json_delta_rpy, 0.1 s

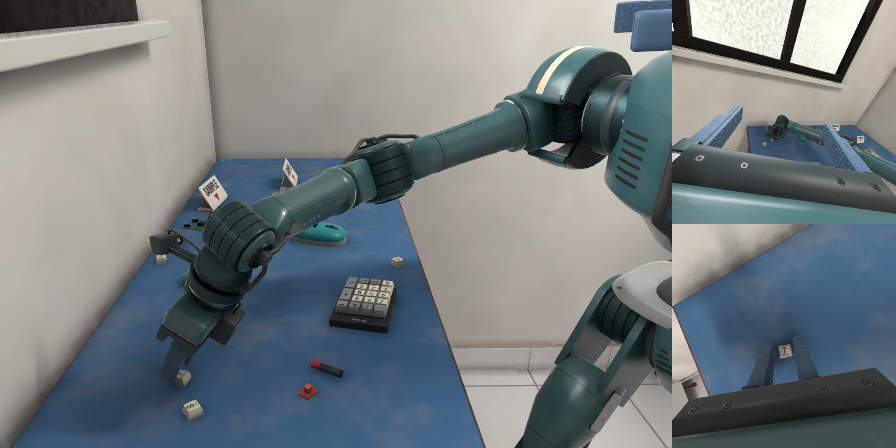R 678 -266 28, 34 -33 -88, -71 -70 0, 26. L 428 96 431, 62 -78 -7, -78 -62 3, 110. Base. Camera 782 311 444, -46 -80 -38, -86 51 0

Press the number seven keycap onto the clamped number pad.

{"right": {"position": {"x": 0.1, "y": -0.1, "z": -1.4}, "grip": 0.22}}
